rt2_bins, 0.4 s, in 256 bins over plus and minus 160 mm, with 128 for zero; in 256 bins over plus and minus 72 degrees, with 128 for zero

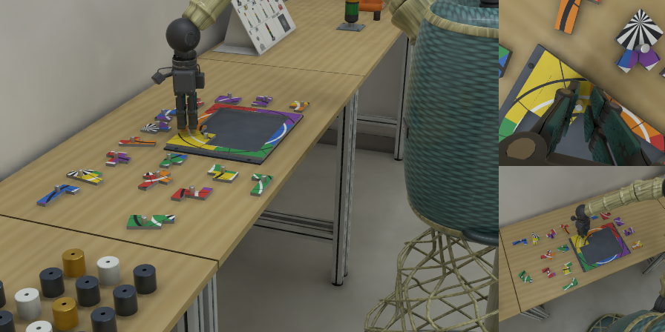R 723 -281 49, 0 1 -100, 1 -100 -1, 18. Base. Camera 484 1478 747, 4 -90 -43, -100 -4 -1

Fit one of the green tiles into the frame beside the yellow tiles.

0 115 162 142 128 128 135 194 128 128 128
